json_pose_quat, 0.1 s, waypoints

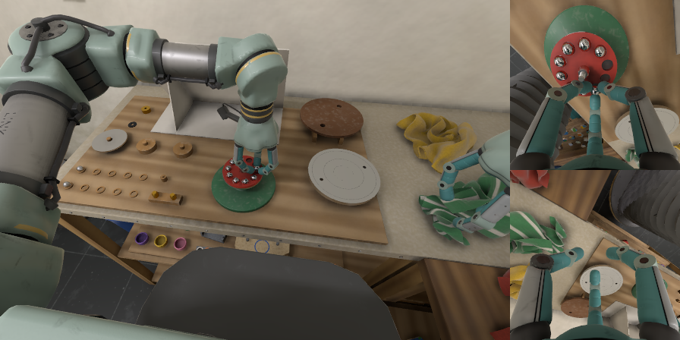R 325 -294 1047, 0 0 -100, 0 100 0, 40, tips 0 -28 146, 24 14 147, -24 14 147. L 446 55 952, 0 0 -100, 100 1 0, 12, tips 0 14 146, 12 -7 147, -13 -7 146. Base. Head 8 50. Camera 102 9 1356, 63 9 -77, 14 -99 0
{"right": {"position": [0.325, -0.294, 1.047], "rotation": [0.002, -0.001, -1.000, -0.001], "gripper": 0.040, "thumb": [0.000, -0.028, 0.146], "index": [0.024, 0.014, 0.147], "middle": [-0.024, 0.014, 0.147]}, "left": {"position": [0.446, 0.055, 0.952], "rotation": [0.003, -0.705, -0.709, 0.001], "gripper": 0.012, "thumb": [0.000, 0.014, 0.146], "index": [0.012, -0.007, 0.147], "middle": [-0.013, -0.007, 0.146]}, "base": [0.000, 0.000, 0.000], "head": [0.140, 0.874]}

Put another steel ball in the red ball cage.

{"right": {"rotation": [0.001, -0.001, -1.000, -0.001]}, "left": {"position": [0.441, 0.085, 0.982], "rotation": [0.002, -0.701, -0.713, 0.001], "gripper": 0.020, "thumb": [0.000, 0.018, 0.146], "index": [0.016, -0.009, 0.147], "middle": [-0.017, -0.010, 0.147]}, "head": [0.127, 0.873]}
